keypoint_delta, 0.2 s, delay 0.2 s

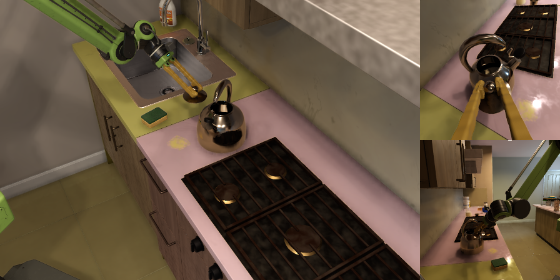R -63 893 1239, 68 65 -34, -44 0 -90, 19. Camera 1069, -1 67 74, 100 1 0

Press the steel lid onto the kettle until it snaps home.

R508501497492499482509499517
